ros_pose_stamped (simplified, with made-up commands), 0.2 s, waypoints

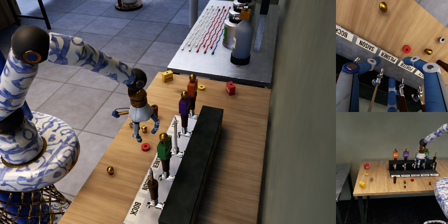R 443 226 175, 0 0 -100, -1 100 0, 59, tips 0 -38 147, 33 19 147, -33 19 147. Base. Camera 816 -451 941, -28 70 -66, 94 33 -4
pose: {position: {x: 0.4435, y: 0.2263, z: 0.1748}, orientation: {x: -0.007, y: 1.000, z: 0.002, w: 0.002}}
gripper: {position: 0.0594}
thumb: {thumb_x: 0.0000, thumb_y: -0.0377, thumb_z: 0.1467}
index: {index_x: 0.0326, index_y: 0.0190, index_z: 0.1466}
middle: {middle_x: -0.0327, middle_y: 0.0188, middle_z: 0.1470}
base: {forward: 0.0000, left: 0.0000, turn_left: 0.000}

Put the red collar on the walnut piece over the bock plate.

pose: {position: {x: 0.4292, y: 0.2528, z: 0.1346}, orientation: {x: -0.006, y: 1.000, z: 0.003, w: 0.004}}
gripper: {position: 0.0595}
thumb: {thumb_x: 0.0000, thumb_y: -0.0378, thumb_z: 0.1467}
index: {index_x: 0.0326, index_y: 0.0192, index_z: 0.1465}
middle: {middle_x: -0.0328, middle_y: 0.0188, middle_z: 0.1469}
base: {forward: -0.0001, left: -0.0001, turn_left: 0.000}
